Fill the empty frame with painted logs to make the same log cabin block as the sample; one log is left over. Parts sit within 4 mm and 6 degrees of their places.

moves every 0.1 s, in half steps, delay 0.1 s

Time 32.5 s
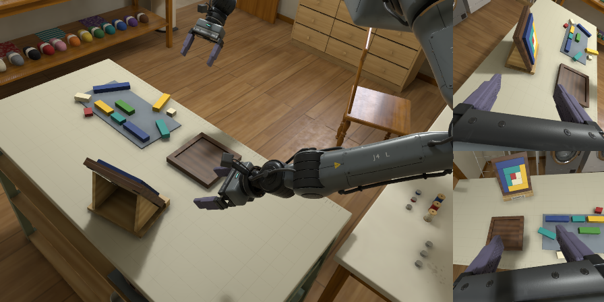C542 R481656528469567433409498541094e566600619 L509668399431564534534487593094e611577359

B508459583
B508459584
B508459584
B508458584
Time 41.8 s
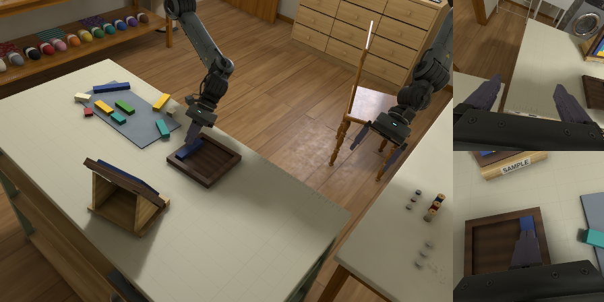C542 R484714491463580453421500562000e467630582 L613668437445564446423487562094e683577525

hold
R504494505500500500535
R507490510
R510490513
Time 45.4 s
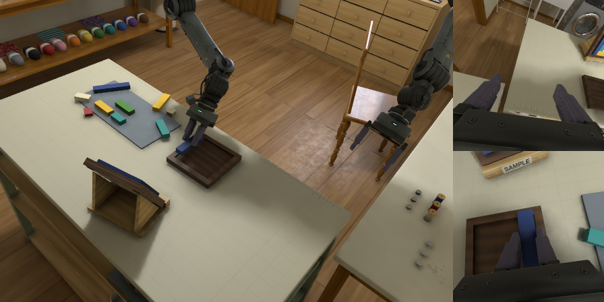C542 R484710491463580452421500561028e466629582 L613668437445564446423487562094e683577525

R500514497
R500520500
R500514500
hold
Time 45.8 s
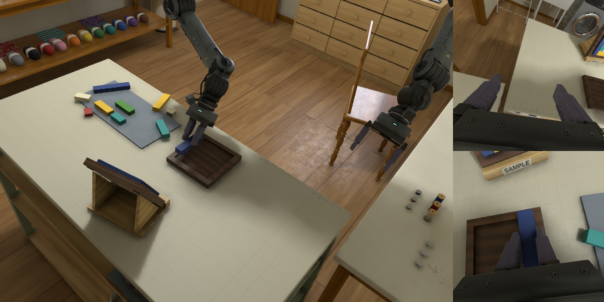C542 R484714491463580452421500561028e467629581 L613668437445564446423487562094e683577525

hold
hold
R501512498
R501524498498502499500
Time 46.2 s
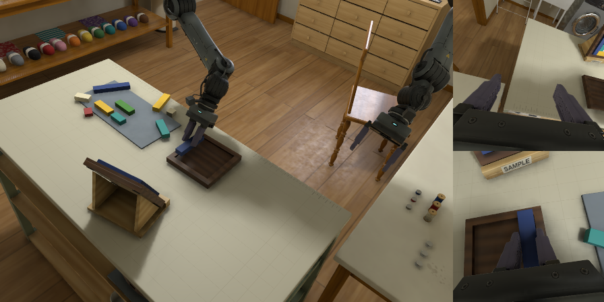C542 R484715491463580452421500561028e468630581 L613668437445564446423487562094e683577525

R501526498
R500522500500500500500
R497514500
R496510499
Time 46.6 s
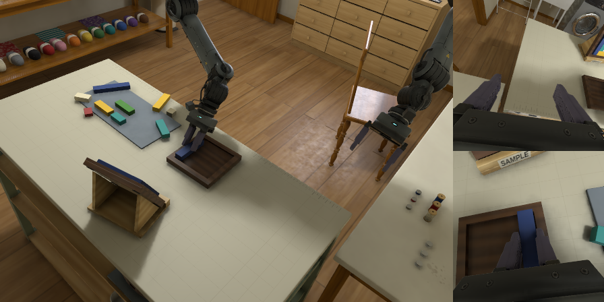C542 R484720491463579452422500562028e469630580 L613668437445564446423487562094e683577525

hold
R500502500500500500510
R499502502500500500508
hold
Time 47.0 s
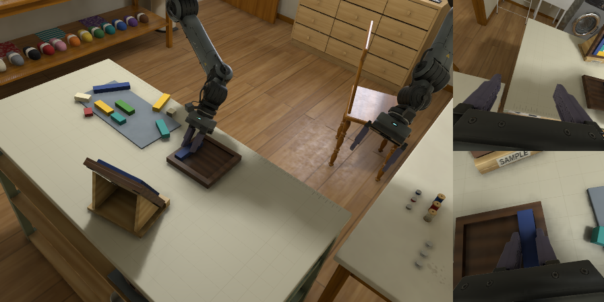C542 R483720490463580452421500562032e469630580 L613668437445564446423487562094e683577525

hold
hold
hold
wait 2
R500486500
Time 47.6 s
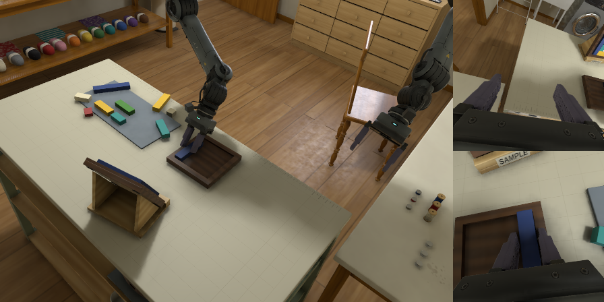C542 R483720491463580452421500562036e469630580 L613668437445564446423487562094e683577525

R497470500
R486452509
R469440521500502500528
R438450538
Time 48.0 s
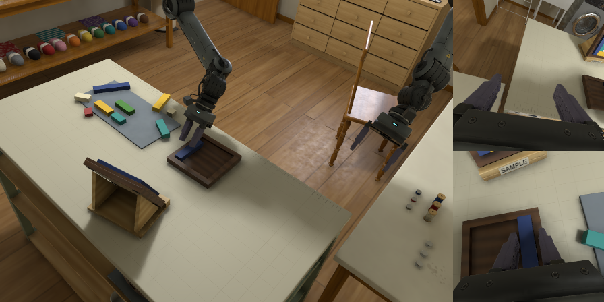C542 R480711493463580452422500562036e463628584 L613668437445564446423487562094e683577525

R414470553
R399486564499502502500
R396496567e432446564
R395498569500502500500
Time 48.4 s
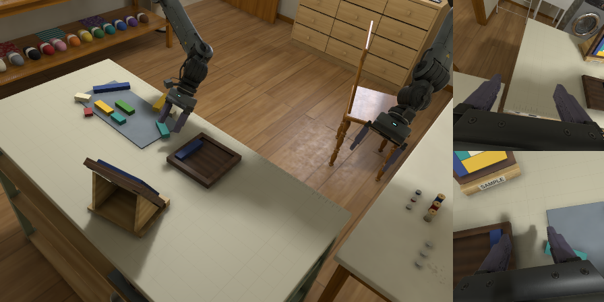C542 R459707506461579453423500563064e447618597 L613668437445564446423487562094e683577525

R394500567500504500500
R392500566
R398500565500502500500
R402502563500502500500
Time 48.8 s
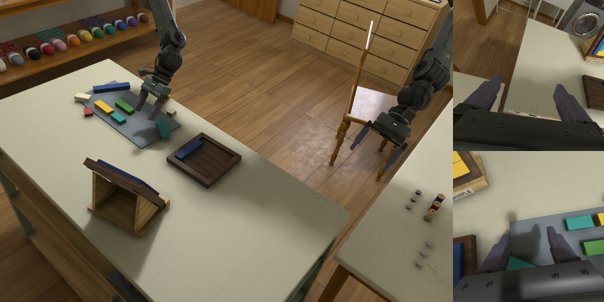C542 R435706520460579453424500565064e432603605 L613668437445564446423487562094e683577525

R410508559500502500500
R419516554500502500500
R432522544
R458524526
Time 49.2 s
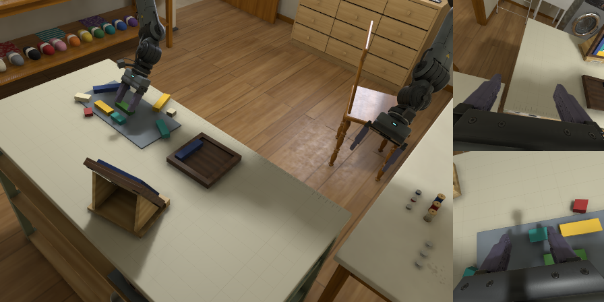C542 R417710531460579454425500566064e426594607 L613668437445564446423487562094e683577525

R483524512
R499518504
R500506500
hold
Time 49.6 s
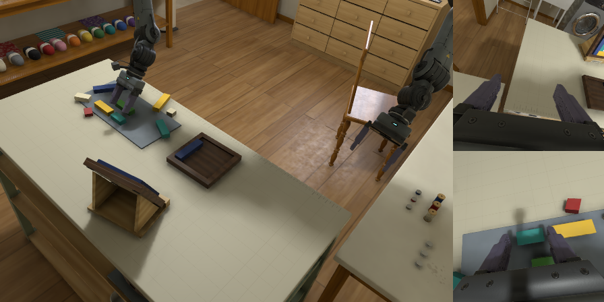C542 R415713533460579454425500566064e427596607 L613668437445564446423487562094e683577525

hold
R498508499
R496518495
R494532491
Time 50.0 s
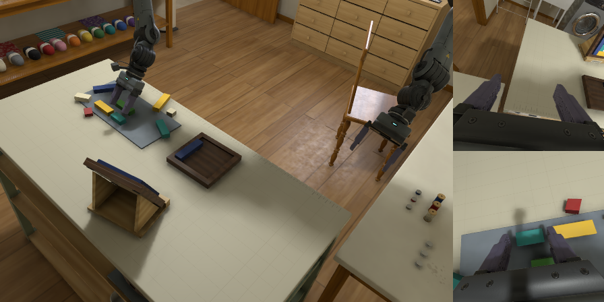C542 R414716532460579454425500566064e428597606 L613668437445564446423487562094e683577525

R491540488
R493534490
R495522494
R497510498
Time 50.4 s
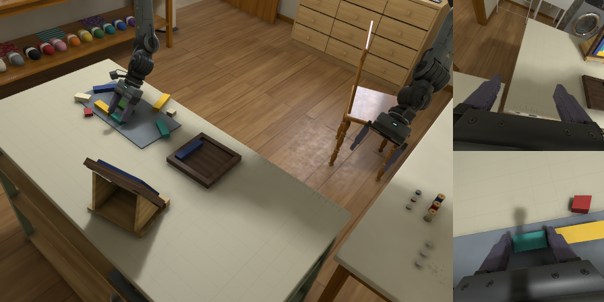C542 R413722530460579454425500566064e431603603 L613668437445564446423487562094e683577525

hold
R500500500
R502500501500500500460
R500500500500500500460
R500502500500500500460
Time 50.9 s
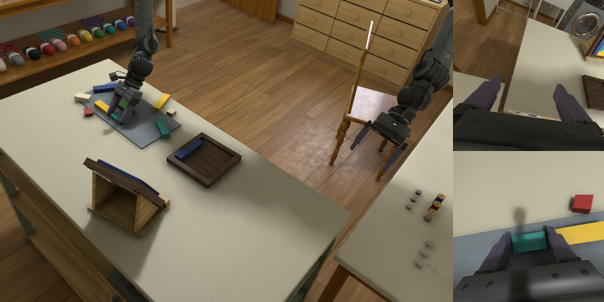C542 R413722530460579454425500566064e431603603 L613668437445564446423487562094e683577525

hold
hold
R500500500500500500460
R500500500500500500490
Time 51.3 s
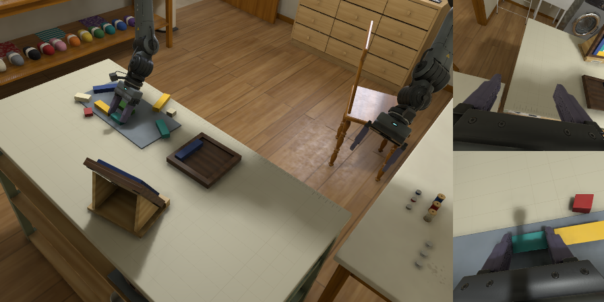C542 R413723530460579454425500566058e431604603 L613668437445564446423487562094e683577525

R500500500500500500490
R500500500500500500490
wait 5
R500486500
R501470498
R506450495500496500500
R524436485500486500500
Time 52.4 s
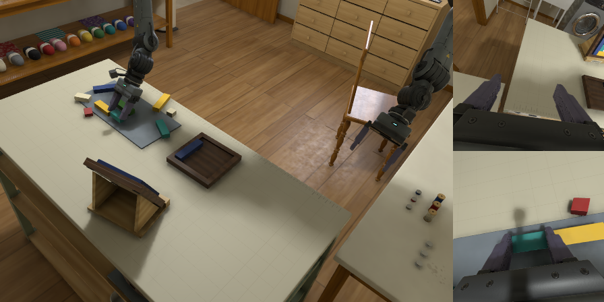C542 R414716530461579453424500565058e428599605 L613668437445564446423487562094e683577525

R552442464500468500500
R581460446500452500500
R601478436500442500500
R607492435498436499500
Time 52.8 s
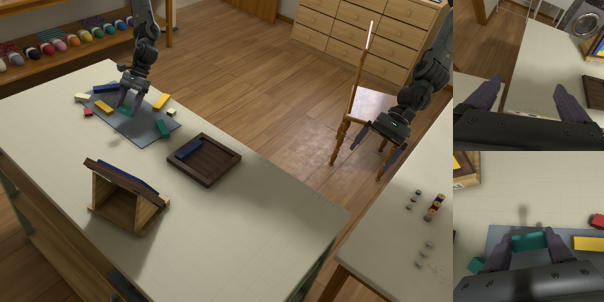C542 R433707518481579442405500531058e423593603 L613668437445564446423487562094e683577525

R607498435498436499500
R610500435500436500500
R611500436500436500500
R610500438501436498500
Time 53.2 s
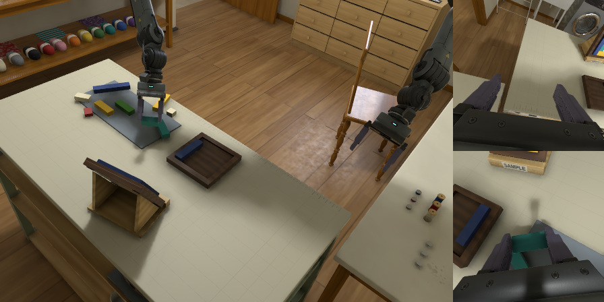C542 R457707504510579439401499483058e423598596 L613668437445564446423487562094e683577525

R608500441501436498500
R606502443501436498500
R602504445501438498500
R596508447500442500500
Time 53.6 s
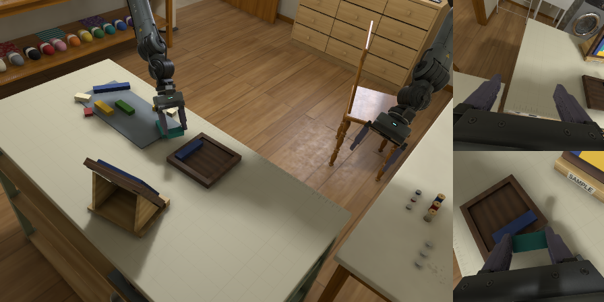C542 R480707492537579451420499440058e425605582 L613668437445564446423487562094e683577525

R582516454500450500500
R567524465501460498500
R539526482501476498500
R516524492
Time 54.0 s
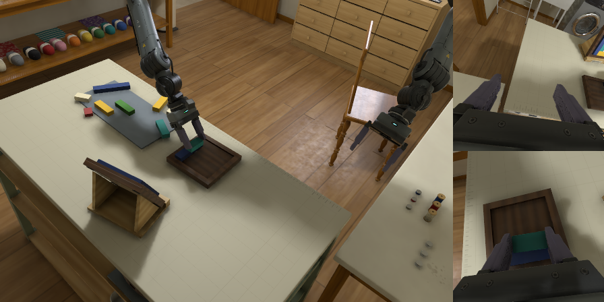C542 R493712486548579462438500422058e431612567 L613668437445564446423487562094e683577525

R503516500500498500500
hold
hold
hold
R499514502
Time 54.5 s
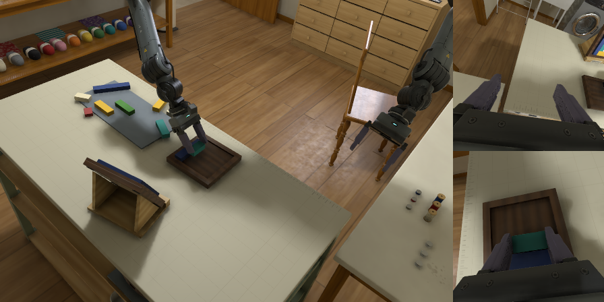C542 R493714486548579462438500421058e432613566 L613668437445564446423487562094e683577525

R499528502502500501500
R502528501e518514496
R500520500
R498516503
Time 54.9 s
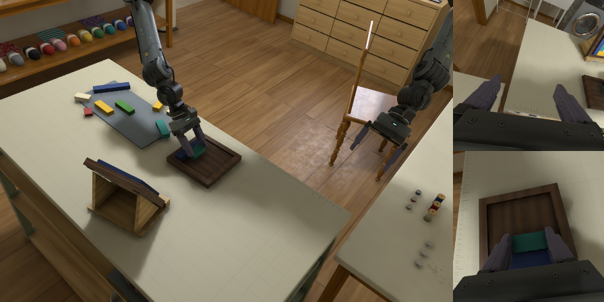C542 R493719487548579462438500421058e435615565 L613668437445564446423487562094e683577525

R493510502
R496506502
R499502502500500500510
R499502502500500500508
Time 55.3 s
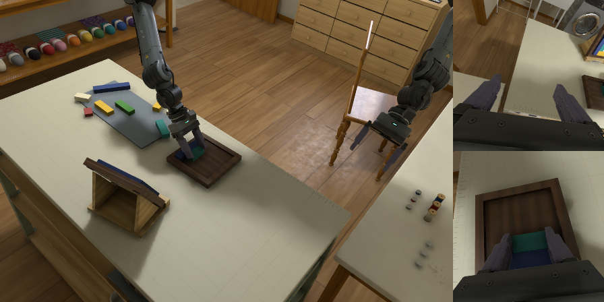C542 R492721487548579462438500421058e435616565 L613668437445564446423487562094e683577525

hold
hold
hold
hold
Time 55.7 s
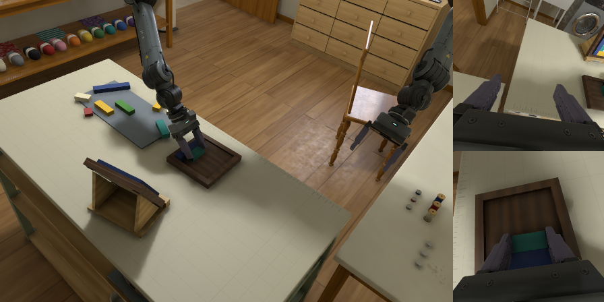C542 R492721487548579462438500421068e435616565 L613668437445564446423487562094e683577525

hold
hold
R500484500
R496468502500502500500
R478448509499512502500
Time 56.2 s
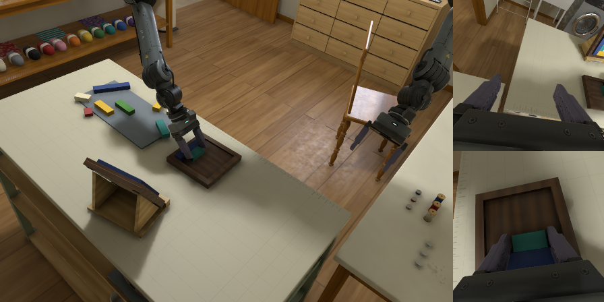C542 R492718487548579462438500422066e433614566 L613668437445564446423487562094e683577525

R458436519498524503481
R423450535495542504500
R396472544494560505500
R382488553494566508500
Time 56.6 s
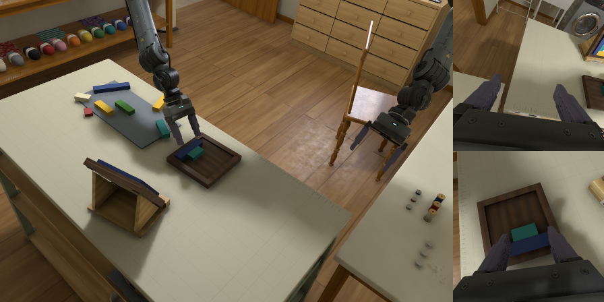C542 R479707492535579450421497439066e425605583 L613668437445564446423487562094e683577525

R377496553494568508500
R375500556494570508500
R374502560496570512500
R376502561498570513500e515492546
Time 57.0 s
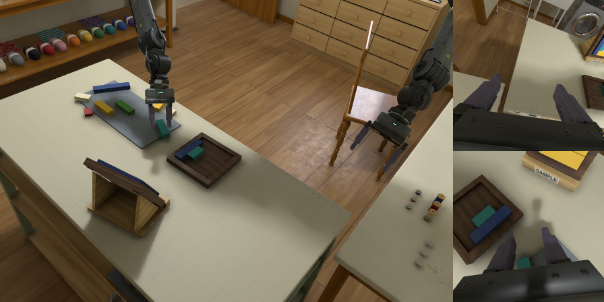C542 R452706504501578438401490486047e424599596 L613668437445564446423487562094e683577525

R376502561499570512500e518498539
R375502566500570510500
R374500567502570511500
R377500570504570511500
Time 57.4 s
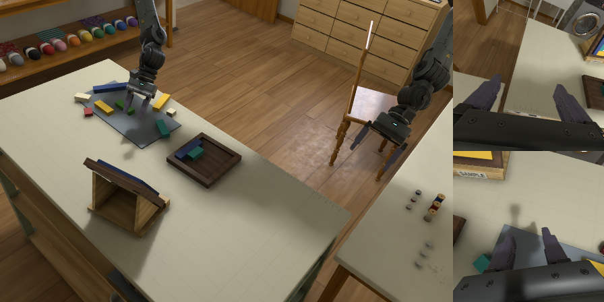C542 R421706518460576449412481543047e426598603 L613668437445564446423487562094e683577525

R381502571506570509500
R385506569507568510500
R391510568508564509500
R404518560507556508500e526530495
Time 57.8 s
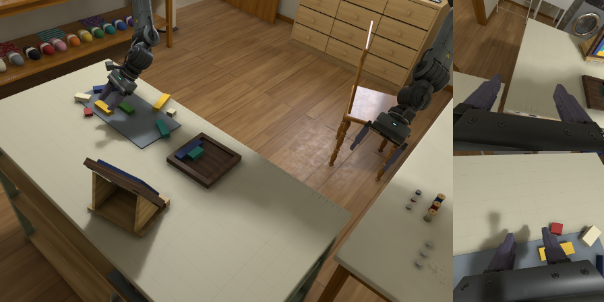C542 R396707532436574480444474579047e429600604 L613668437445564446423487562094e683577525

R421526551506546505500
R456532532504530501500
R482530514502514501500
R496520505
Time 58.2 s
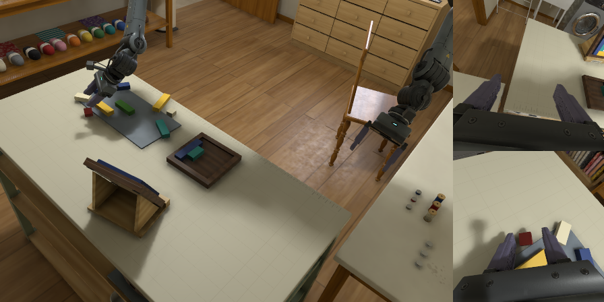C542 R384713539432573497465471589047e434607601 L613668437445564446423487562094e683577525

R502508501
hold
hold
R497508498
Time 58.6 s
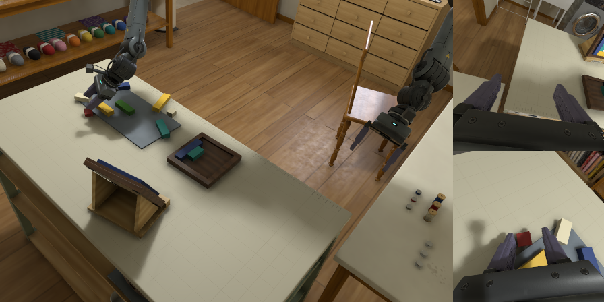C542 R385714540432573498465471589047e434608600 L613668437445564446423487562094e683577525

R494518495
R492532494
R490542493501498498500
R492536494
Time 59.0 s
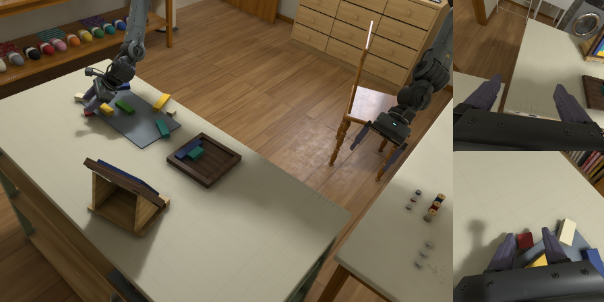C542 R383719539432573498465470589047e437612595 L613668437445564446423487562094e683577525

R494520495
R496510499
hold
hold
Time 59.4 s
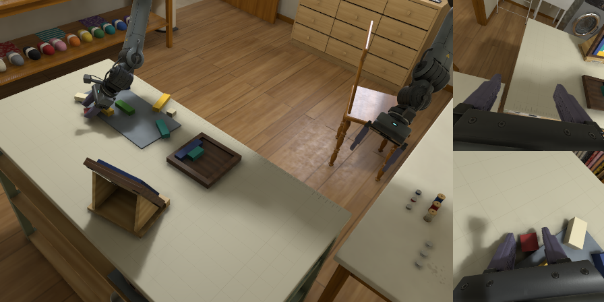C542 R382724538432573497464470589047e438613593 L613668437445564446423487562094e683577525

R500500500500500500460
R500500500500500500460
R500500500500500500460
hold
R500500500500500500468
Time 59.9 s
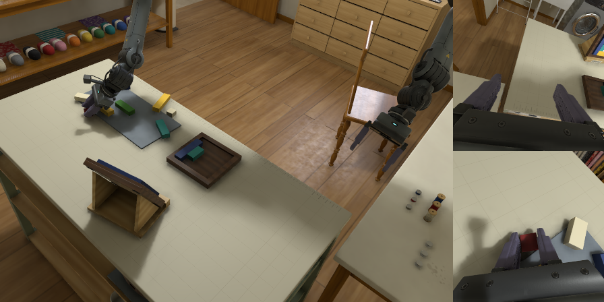C542 R382724538432573497464470589029e438613593 L613668437445564446423487562094e683577525

hold
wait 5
R500486500
R501468498
R506444495500496500500
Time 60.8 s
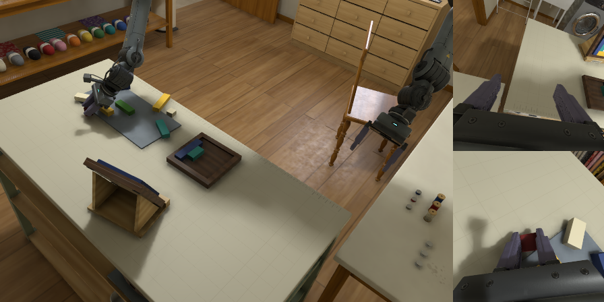C542 R382720538432573497464470589029e436611595 L613668437445564446423487562094e683577525

R520428487498488499500
R550434470497470498500e467450543
R585454451495454496500e472458527
R609478439494444495500e480472510
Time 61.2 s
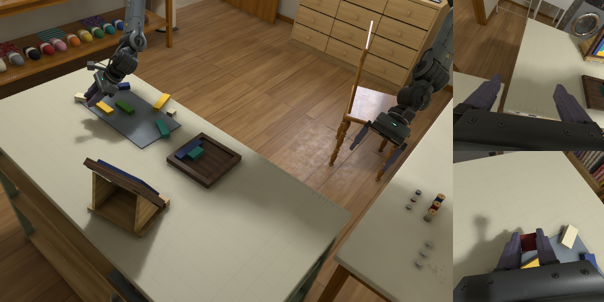C542 R393707531436575482446473580029e429601603 L613668437445564446423487562094e683577525

R618492434492438494500
R622498435492436494500
R625500434493434492500
R628500434494434491500
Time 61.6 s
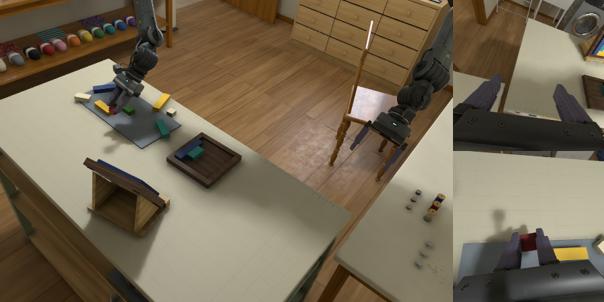C542 R424706516460576449411480541029e427599602 L613668437445564446423487562094e683577525

R630502435497434490500
R631502436497434490500
R629500440498434489500
R630500441498434489500
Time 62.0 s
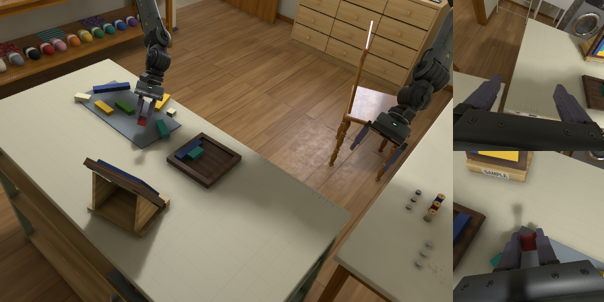C542 R449706505489577437401486500029e426601597 L613668437445564446423487562094e683577525

R630500441501434488500
R632502445503434490500
R628500447504436491500
R622504452504438491500
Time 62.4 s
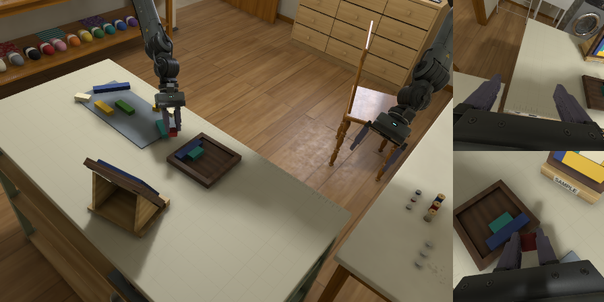C542 R477706493525577442412493454029e427606585 L613668437445564446423487562094e683577525

R609510455506442492500
R596518463505450494500
R579524469504460495500e534534428
R548530483504474498500e532526451
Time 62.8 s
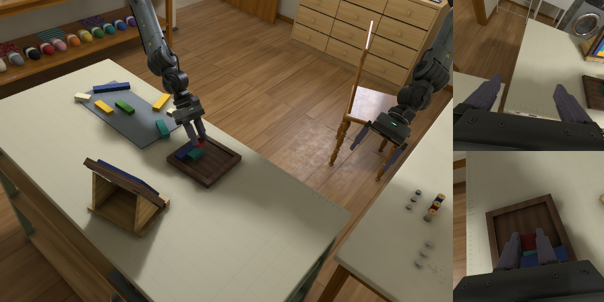C542 R499710486548577458435499424029e433613569 L613668437445564446423487562094e683577525

R519528492
R504518498
R500506500500500500500
hold
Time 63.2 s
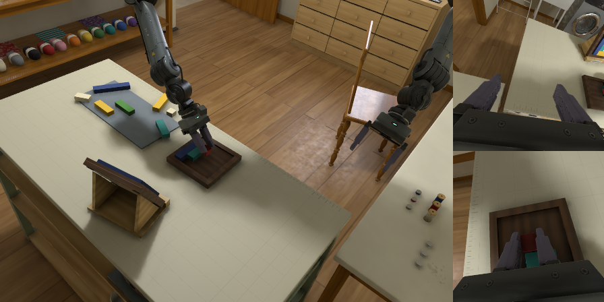C542 R501714485550578461438500421029e436616565 L613668437445564446423487562094e683577525

hold
R498512499
R498526499501500498500
R501526498
R500522500
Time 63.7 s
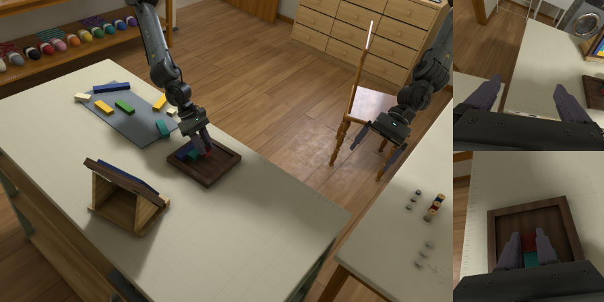C542 R501717485550577461438501421029e438617564 L613668437445564446423487562094e683577525

R498516503
R496510505
R496506502
R497504500500500500510
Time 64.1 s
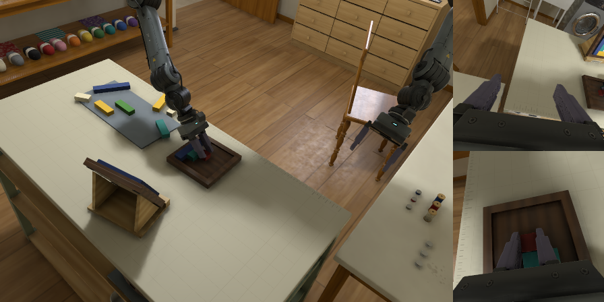C542 R500720485550577461438501421029e439618563 L613668437445564446423487562094e683577525

R498502499500500500507
hold
R500500500
hold
